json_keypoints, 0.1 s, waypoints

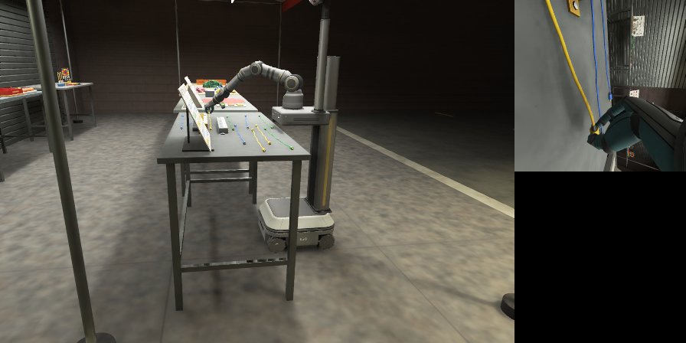R 583 -408 859, 0 -64 -77, 100 1 0, 2, tips 13 29 104, 13 51 105, 5 37 54. Base. Camera 651 2096 1203, -16 -94 -31, -99 17 2
{"arm": {"points": [582.8, -331.3, 951.5, 571.9, -407.7, 858.9, 594.4, -407.6, 858.9], "thumb": [12.6, 29.0, 104.2], "index": [13.1, 51.1, 105.0], "middle": [5.4, 37.0, 54.0]}, "base": [0.0, 0.0, 0.000]}

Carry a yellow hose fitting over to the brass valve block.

{"arm": {"points": [583.0, -331.3, 952.7, 573.0, -407.9, 860.3, 593.0, -407.9, 860.3], "thumb": [13.2, 35.5, 102.0], "index": [13.8, 44.4, 103.0]}, "base": [0.6, 0.3, 0.000]}
